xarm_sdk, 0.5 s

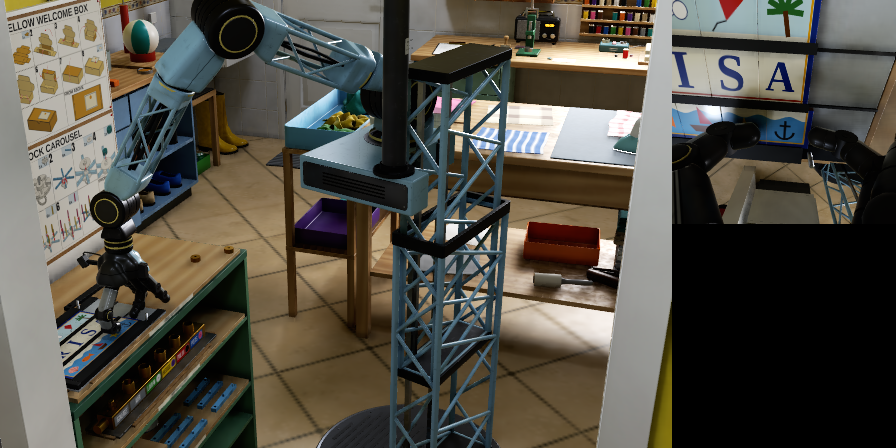R 386 599 30, -1 6 -100, 29 -96 -6, 49, tips 0 -37 158, 30 125 157, 0 35 161, -30 124 157. Base. Camera -979 1643 978, 55 -74 -40, -80 -59 -1
arm.set_servo_cartesian([386.3, 599.3, 30.4, -176.7, -0.2, 16.9])
arm.set_gripper_position(275)
arm.move_thumb(0.0, -37.1, 158.4)
arm.move_index(30.3, 124.6, 157.1)
arm.move_middle(0.0, 35.5, 160.6)
arm.move_ring(-30.3, 124.3, 157.4)
base.move(0.0, 0.0, 0.0)

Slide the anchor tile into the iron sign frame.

arm.set_servo_cartesian([384.3, 607.0, 30.6, -176.5, -0.3, 16.9])
arm.set_gripper_position(271)
arm.move_thumb(0.0, -37.3, 158.4)
arm.move_index(30.3, 124.7, 157.4)
arm.move_middle(0.0, 34.4, 160.3)
arm.move_ring(-30.3, 124.3, 157.5)
base.move(0.1, 0.1, 0.0)
